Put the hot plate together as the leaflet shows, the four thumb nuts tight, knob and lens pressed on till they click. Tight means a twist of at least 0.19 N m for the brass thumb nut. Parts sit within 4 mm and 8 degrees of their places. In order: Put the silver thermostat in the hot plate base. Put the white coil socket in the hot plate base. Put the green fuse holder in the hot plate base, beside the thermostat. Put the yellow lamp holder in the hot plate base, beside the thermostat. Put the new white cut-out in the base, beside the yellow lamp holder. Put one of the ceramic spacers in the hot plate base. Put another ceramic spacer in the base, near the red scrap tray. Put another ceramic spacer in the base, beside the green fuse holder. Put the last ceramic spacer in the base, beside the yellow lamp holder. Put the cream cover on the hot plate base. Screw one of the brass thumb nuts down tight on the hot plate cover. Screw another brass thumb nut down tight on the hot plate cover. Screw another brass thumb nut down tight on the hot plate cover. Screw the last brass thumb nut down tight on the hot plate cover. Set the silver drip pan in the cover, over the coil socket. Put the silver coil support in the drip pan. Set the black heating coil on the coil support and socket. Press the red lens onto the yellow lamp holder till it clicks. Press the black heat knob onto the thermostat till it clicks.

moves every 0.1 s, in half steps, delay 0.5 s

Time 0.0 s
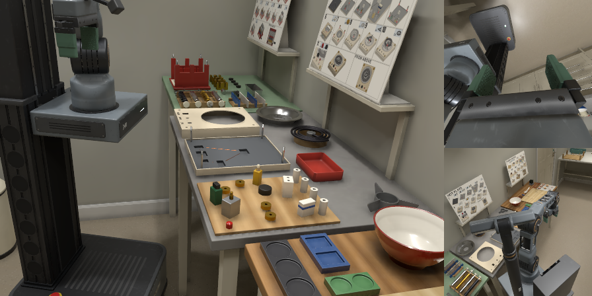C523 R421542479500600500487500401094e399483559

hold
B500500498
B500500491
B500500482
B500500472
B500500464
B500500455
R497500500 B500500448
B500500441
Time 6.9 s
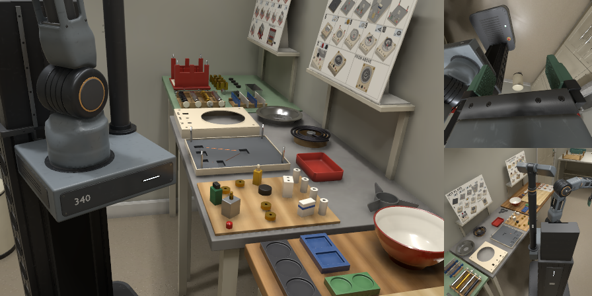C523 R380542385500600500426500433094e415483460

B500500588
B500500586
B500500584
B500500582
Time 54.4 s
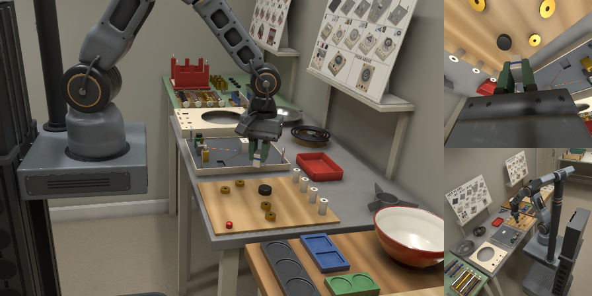C523 R524602480500600499404501528017e465494480

R475544527
R491540511
R498528504
hold
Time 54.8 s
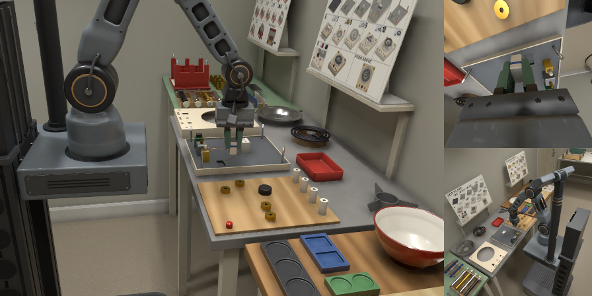C523 R508602498500600499401500485017e456489487

R502504499
hold
R500500500
hold
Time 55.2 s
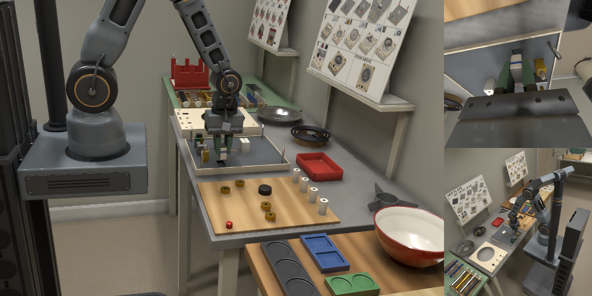C523 R503610503499600499403499476017e458490491

hold
R498506501
R498512501500500497500
R498514501
R497512500
R497512500
R500510500
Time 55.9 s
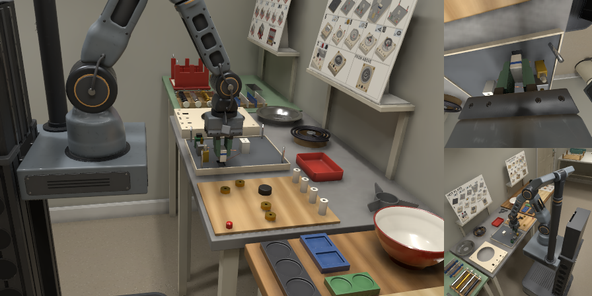C523 R503611503499600500403499476017e459491491

hold
R500502500
hold
hold
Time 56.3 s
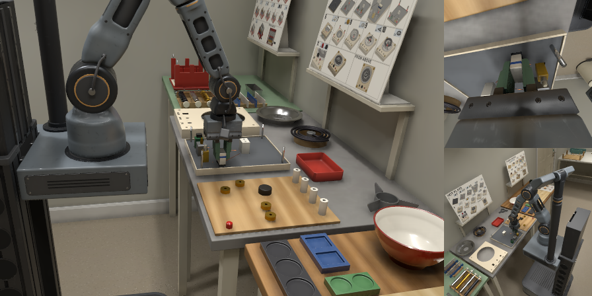C523 R503614503501600500403501476017e461492492

R500504500
R500508500500500500515
R500506500500500500510
hold
hold
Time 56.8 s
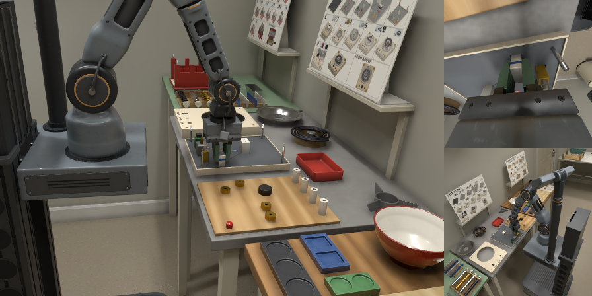C523 R503615503501600500403501476017e462493492

hold
hold
hold
hold
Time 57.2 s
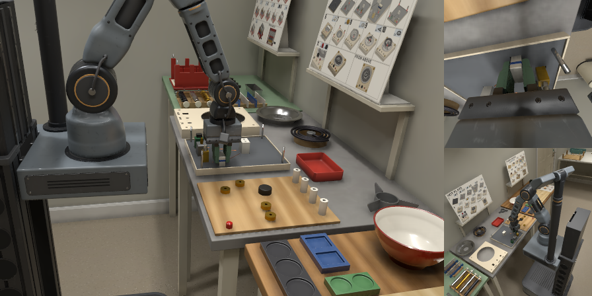C523 R503616503501600500403501476023e463493493

hold
hold
R500482500
R502460499500500500505
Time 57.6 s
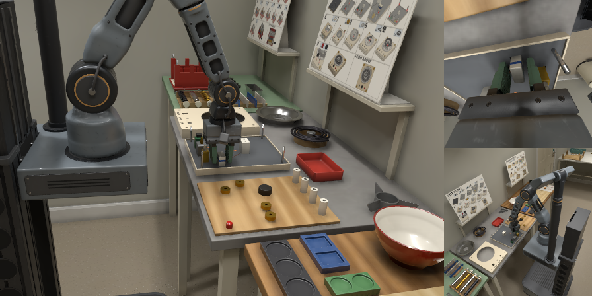C523 R503616503501600500403501476030e463493493

R506438498
R518428495500502500500
R551436486500506500500
R583456476500510503500
R606480470500512503500
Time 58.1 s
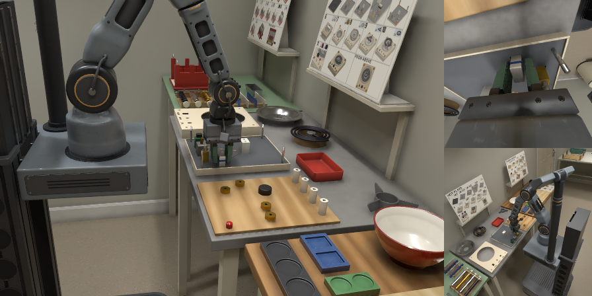C523 R503615503501600500403501476027e462493492

R612494468500512500500
R611500466500510500500
R611502466500510500500
R609504470499512498500
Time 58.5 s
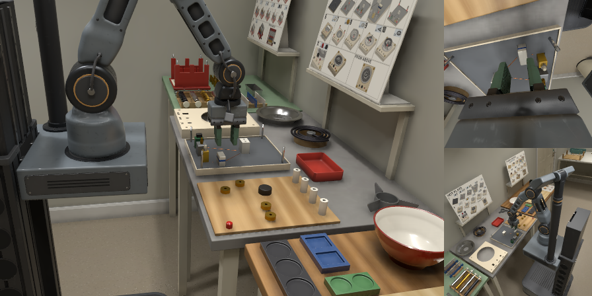C523 R507601502501600500402501478032e454488489

R600506472499510498500
R574516480499506498500
R547526487
R521528495
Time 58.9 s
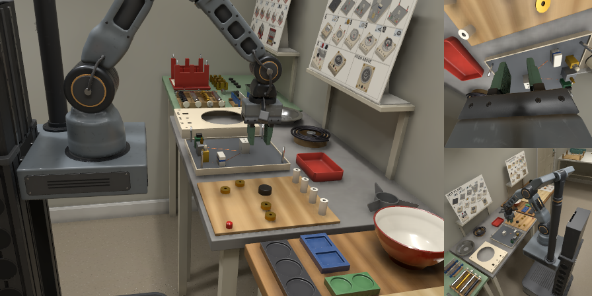C523 R530598495500600500401500486032e467495487

R506522498
hold
R500504500500502500500
R500500500
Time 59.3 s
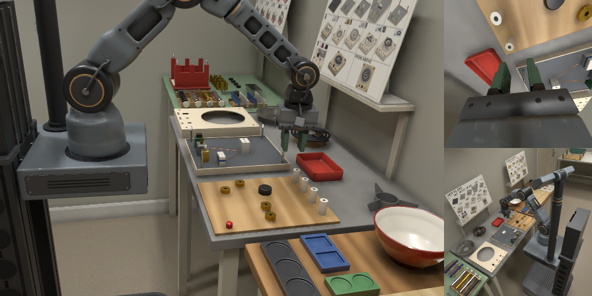C523 R550600489499600500400499493032e480505485

hold
hold
R499514496
R499530491
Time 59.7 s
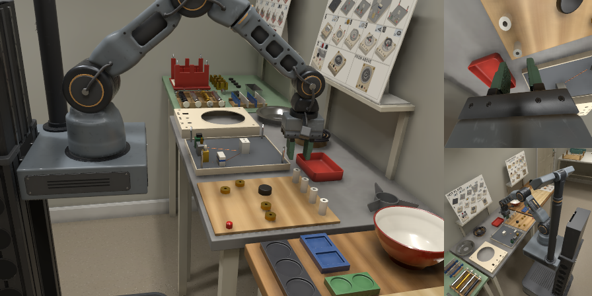C523 R553604489500600499400500493032e483508485

R499546488
R501550487
R500544490
R499530496
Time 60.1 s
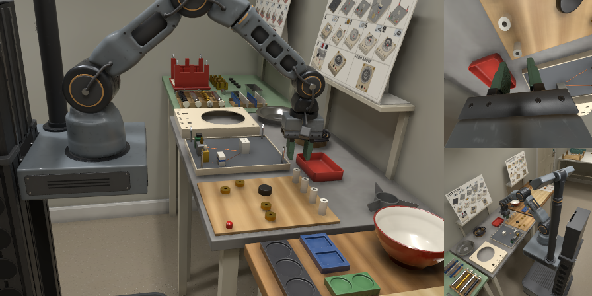C523 R553604489500600499400500494032e483508485

R498514501
R498506501
hold
R500500500500500500468
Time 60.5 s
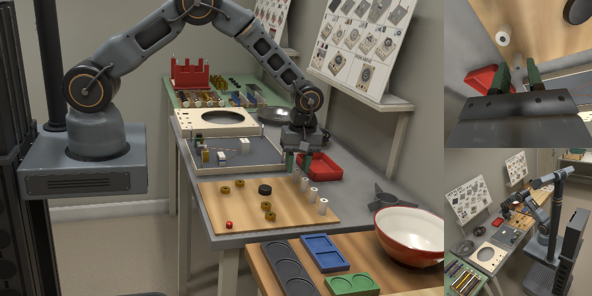C523 R553614486500600499400500494032e486512484

hold
hold
hold
hold
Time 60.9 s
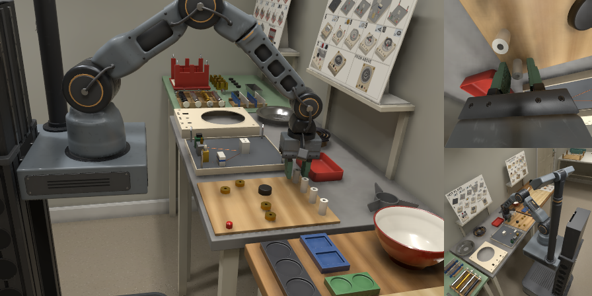C523 R553617486500600499400500494032e488514484

hold
hold
hold
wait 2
R500482500
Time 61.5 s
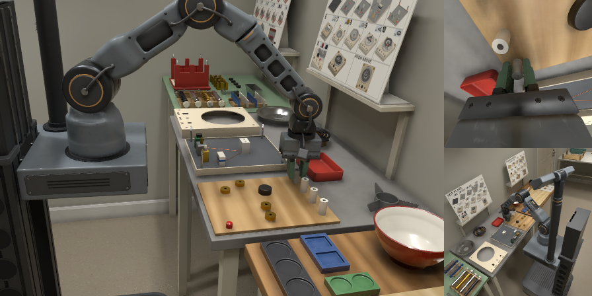C523 R553617486500600499400500494017e488514484

R500464500
R500444503
R498432511500498500500
R492426535500488500500
R485430562501478502500
R479450585501470502500
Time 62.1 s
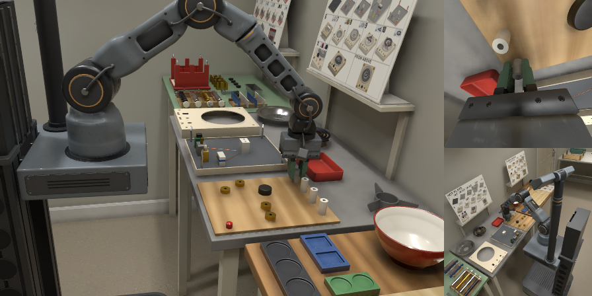C523 R553616486500600499400500494017e487513484

R476470598500468500500
R475488603500466500500
R473494604500464500500
R473500604501464502500
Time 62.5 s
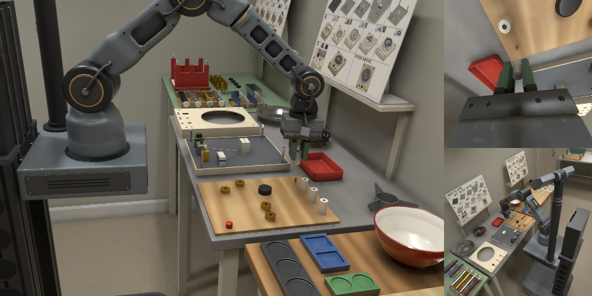C523 R552602489500600500400500490017e482507485

R473500604501466502500
R474500606500466500500
R473500604502466499500
R473500602502468499500
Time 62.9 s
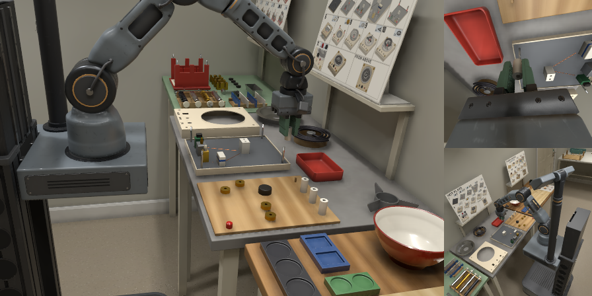C523 R547595509500600499405500468017e476503493

R477502592500472500500
R482506571500480500500
R487512548501488502500
R494516523
